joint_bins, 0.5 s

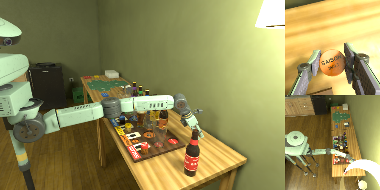R joints -15 94 86 34 99 65 -15, 1061 -42 85, 53 -5 -85, -11 -99 0, 39. Torso joints 594. Base. Camera 504 -740 602, 28 90 -33, 96 -29 2

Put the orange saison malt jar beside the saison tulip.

117 132 128 148 129 133 118 62 128 128 128 128
